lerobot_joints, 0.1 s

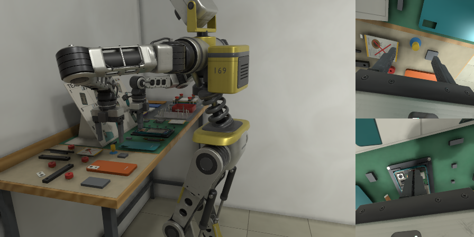R joints 59 18 -79 100 -119 95 66, 378 -17 32, 1 0 -100, 21 -98 0, 2. L joints 92 68 -115 130 -104 72 -14, 313 256 64, 0 0 -100, -98 -21 0, 80. Torso joints 434. Base. Camera -411 991 410, 48 -84 -27, -87 -49 -3
{"right_j1.pos": 59.2, "right_j2.pos": 18.1, "right_j3.pos": -79.1, "right_j4.pos": 100.4, "right_j5.pos": -119.0, "right_j6.pos": 95.1, "right_j7.pos": 66.0, "right_grip.pos": 2, "left_j1.pos": 92.5, "left_j2.pos": 68.5, "left_j3.pos": -114.8, "left_j4.pos": 130.3, "left_j5.pos": -104.0, "left_j6.pos": 72.5, "left_j7.pos": -14.1, "left_grip.pos": 73, "t1.pos": 433.7, "forward.pos": 0.0, "left.pos": 0.0, "turn_left.pos": 0.0}

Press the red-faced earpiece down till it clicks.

{"right_j1.pos": 59.0, "right_j2.pos": 18.0, "right_j3.pos": -79.2, "right_j4.pos": 100.2, "right_j5.pos": -119.2, "right_j6.pos": 94.9, "right_j7.pos": 65.9, "right_grip.pos": 6, "left_j1.pos": 92.5, "left_j2.pos": 68.5, "left_j3.pos": -114.8, "left_j4.pos": 130.3, "left_j5.pos": -104.0, "left_j6.pos": 72.5, "left_j7.pos": -14.1, "left_grip.pos": 73, "t1.pos": 433.7, "forward.pos": -0.2, "left.pos": 0.1, "turn_left.pos": 0.0}
